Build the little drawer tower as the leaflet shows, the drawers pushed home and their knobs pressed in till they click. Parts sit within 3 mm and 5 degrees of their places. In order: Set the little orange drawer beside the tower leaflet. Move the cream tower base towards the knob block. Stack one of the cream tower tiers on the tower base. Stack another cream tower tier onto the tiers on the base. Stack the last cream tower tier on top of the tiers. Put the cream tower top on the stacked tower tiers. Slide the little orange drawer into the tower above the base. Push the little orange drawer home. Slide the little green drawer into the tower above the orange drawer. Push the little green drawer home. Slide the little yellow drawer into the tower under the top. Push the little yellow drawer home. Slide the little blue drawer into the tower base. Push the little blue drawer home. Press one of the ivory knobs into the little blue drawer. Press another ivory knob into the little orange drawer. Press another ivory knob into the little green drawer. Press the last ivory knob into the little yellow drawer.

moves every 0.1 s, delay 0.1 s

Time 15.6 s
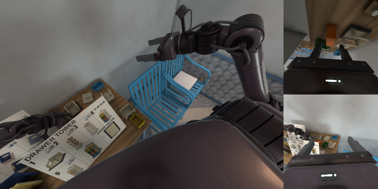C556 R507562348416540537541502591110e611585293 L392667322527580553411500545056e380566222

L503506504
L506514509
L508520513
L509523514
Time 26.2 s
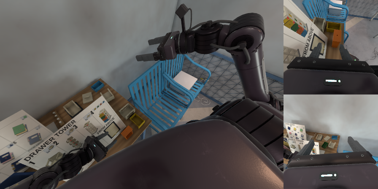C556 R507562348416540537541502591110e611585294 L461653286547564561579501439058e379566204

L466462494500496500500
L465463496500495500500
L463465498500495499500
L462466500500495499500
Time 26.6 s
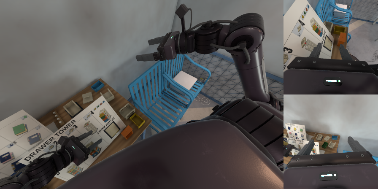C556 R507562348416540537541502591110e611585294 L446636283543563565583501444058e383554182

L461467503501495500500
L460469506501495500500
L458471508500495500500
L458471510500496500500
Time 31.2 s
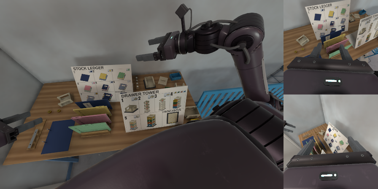C556 R507562348416540537541502591110e611584294 L396602294530562573592500462058e390549169

hold
R502508504499502499488
R504519510498505498500
R506531518497509496500
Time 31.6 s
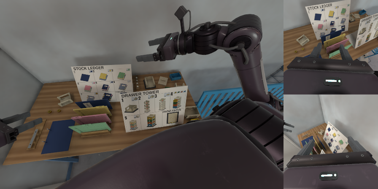C556 R507565350417541539543503590110e611585294 L396602294530561573592500462058e390549169

R508541524496511494500
R508546527496513493500
R509548528496514493500
R509549528495514493500
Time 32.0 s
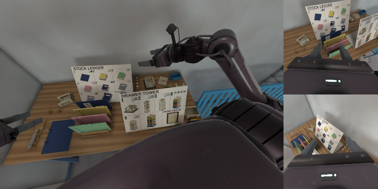C556 R510583361429550549558503581098e612586291 L396602294530562573592500462058e390549169

R509549528495513494500
R510549528495513494500
R510548528495514494500
R510548528494514494500
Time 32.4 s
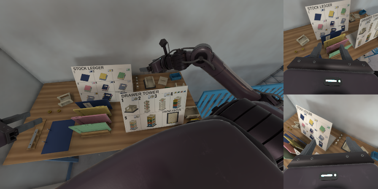C556 R514605374445561557574503568098e612584293 L396602294530561573592500462058e390549169

R510548527494514495500e484513513
R509548527494514495500e479521511
R509548526494513496500e476522510
R509548527493513496500
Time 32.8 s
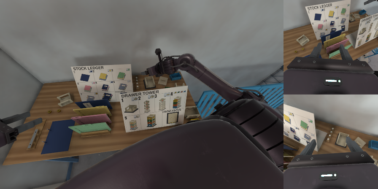C556 R518627386463571560586503551098e606589298 L396602294530562573592500462058e390549169

R509548527493514496500
R508547526493514497500
R508547525493513497500
R508545525493513497500
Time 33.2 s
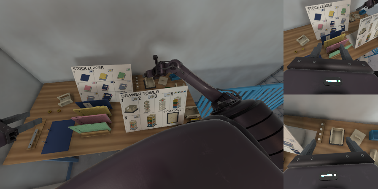C556 R521648398479579558595502532098e595597303 L396602294530562573592500462058e390549169

R507541523494512497500
R505531517496509498500
R504520511497506499500
R503509506499504499500
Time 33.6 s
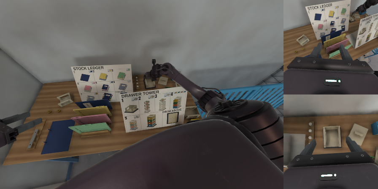C556 R524665406491584553599500517098e583601308 L396602294530562573592500462058e391549168

hold
R500499499500500500500
hold
hold
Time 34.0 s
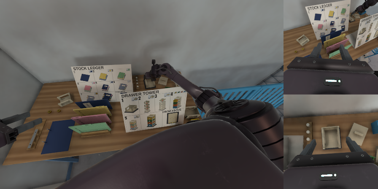C556 R525666407493585552599500515098e580601310 L396602294530561573592500462058e391549169

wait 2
R501498499
hold
R502499499
hold
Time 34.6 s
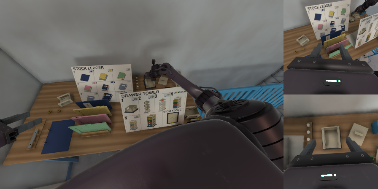C556 R525666407492585552599500515098e580601310 L396602294530561573592500462058e390549169

hold
hold
hold
R500499499e502492507
Re506485512
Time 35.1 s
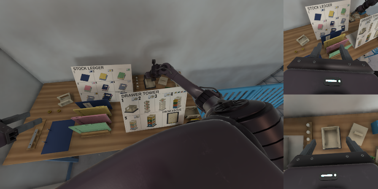C556 R525666407492585552599500515098e580601310 L396602294530561573592500462058e390549169

Re506483513
Re504483513
R501499499e503483512
Re502484512
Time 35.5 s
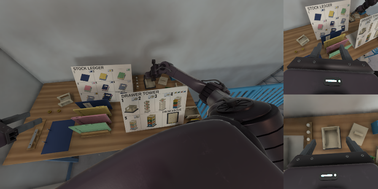C556 R525666407492585552599500515098e583594315 L396602294530561573592500462058e390549169

Re501485511
R501499499
hold
hold
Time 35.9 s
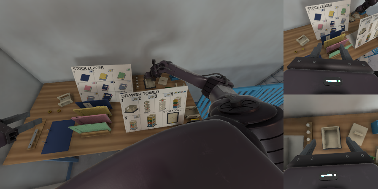C556 R525666407492585552599500515098e585588318 L396602294530561573592500462058e390549169

R500507502
R499517506
R499524509
R499527510
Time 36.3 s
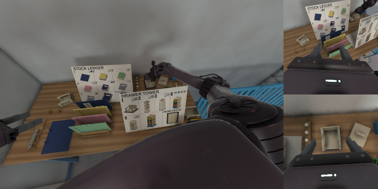C556 R524671409492585552599500515098e582590319 L396602294530561573592500462058e390549169

R499525508500499500500
R499520506
R500515504
R500511503
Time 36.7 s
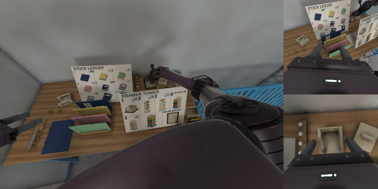C556 R524682413492585552599500516098e574593320 L396602294530562573592500462058e391549168

R501505501
hold
R501499499
R501499499501500500460
R501500499500500501460
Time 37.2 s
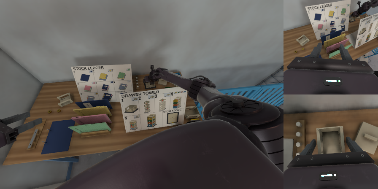C556 R524684414492585552599500516098e571594320 L396602294530561573592500462058e391549168

R501500499500500501460
R500499500500500500500
R501499499500500499460
R501499499500500500490
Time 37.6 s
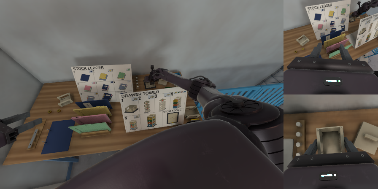C556 R524685414491585552599501516078e571594320 L396602294530561573592500462058e391549169

R501499499500500500490
R501499499500500500490
hold
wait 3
R501489499
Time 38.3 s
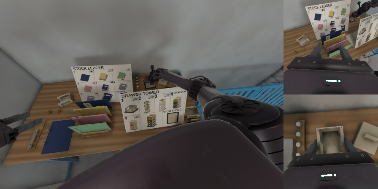C556 R524685414491585552599501516078e572594320 L396602294530561573592500462058e391549169

R501478499
R499470497500497500500
R497469492500491500500
R494476487500483500500
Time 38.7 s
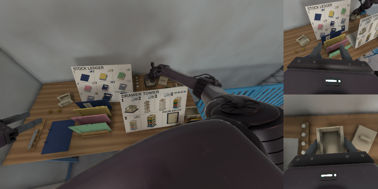C556 R523675413490585552598500519078e576591320 L396602294530561573592500462058e391549168

R492485482500475501500
R490491478500470501500
R489493477500469500500
R489495476500469500500
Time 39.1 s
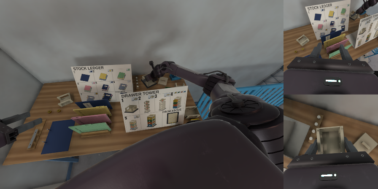C556 R520670406473585546587500550078e585586320 L396602294530561573592500462058e390549168

R490496476500468501500
R490500474500468500500
R490502474500468500500
R491505475500469500500
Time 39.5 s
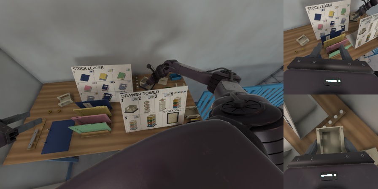C556 R514669394454585525548500588078e588582320 L396602294530561573592500462058e390549169

R492507475500469500500
R492508475500469500500
R493509476499471500500
R495514482499479500500
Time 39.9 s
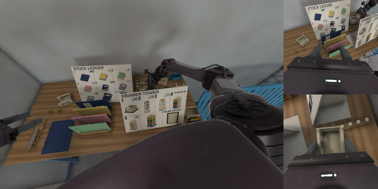C556 R510673384447585501503501600078e583581324 L396602294530562573592500462058e390549168

R497519488500487500500
R500520493501493500500
R501517497
R501512499
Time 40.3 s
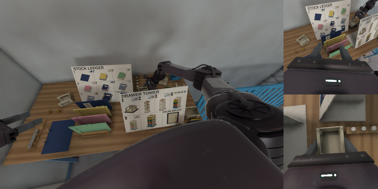C556 R509681380448585491484501599078e574583326 L396602294530562573592500462058e391549168

R501508499e489501503
Re493499503
hold
R501499499
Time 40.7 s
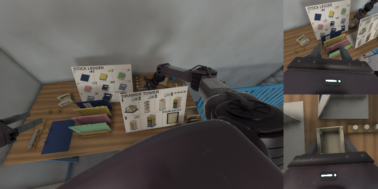C556 R509685380448585491484501599078e571584327 L396602294530561573592500462058e391549168

hold
R500499499500500500518
hold
hold
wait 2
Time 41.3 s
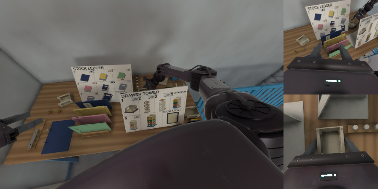C556 R509685380448585491485501599084e571584327 L396602294530561573592500462058e390549169

hold
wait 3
R504490499
R507479500
R510468500500501500500
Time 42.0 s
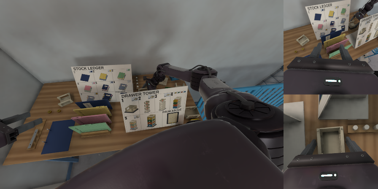C556 R510683380448585491485501599096e572583327 L396602294530561573592500462058e391549168

R512464500499502500460
R515472499495506499460
R517484498490511497460
R521493496485518494500
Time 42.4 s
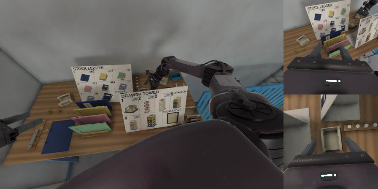C556 R514670380448585491489504599096e582577326 L396602294530561573592500462058e390549169

R526497496481525491460
R530499494479528490460
R531499493478530490470
R531499493478531489500
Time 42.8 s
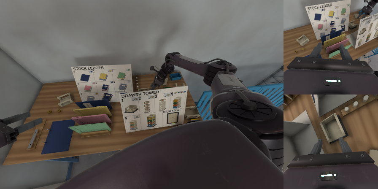C556 R525668379454588485525529592055e583576326 L396602294530561573592500462058e391549168

R531499493479532488500
R531499493480532487500e497492505
R532500493481532485500e497486507
R532498495483532484500e497486506
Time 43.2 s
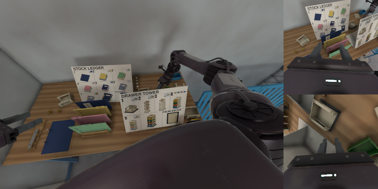C556 R537668376459589478565545561026e583575327 L396602294530561573592500462058e390549169

R532499494484533484500e498489505
R532499493484533484500e496489504
R532499494486533483500e497490505
R532498495487534482500e497491504
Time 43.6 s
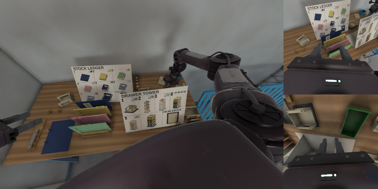C556 R553668374469590471594533503026e583569329 L396602294530561573592500462058e390549169

R532499494488534482500e498493501
R533499494490534482500e501495501
R533499494491534481500e501495501
R532499494492535481500e501496500
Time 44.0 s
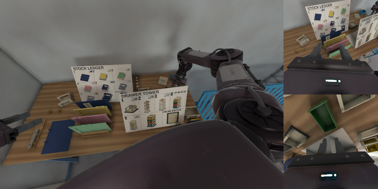C556 R567668372478592468587504450026e584565329 L396602294530561573592500462058e390549168

R531499494493535482500e501498500
R533499494494535482500e502499499
R532499495496535481500
R531499493497535481500
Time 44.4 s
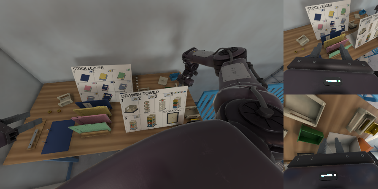C556 R581668370486594467546477414026e586563328 L396602294530562573592500462058e390549169

R530499491497535482500e507499496
R529498488498536483500e512497495
R525498485499536484500
R522499479499535484500
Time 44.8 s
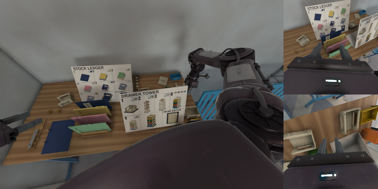C556 R594668367495595468488468406026e592562325 L396602294530561573592500462058e390549168

R519499475499534486500
R517499472500536486500
R516499470500537486500
R516499469501537486500
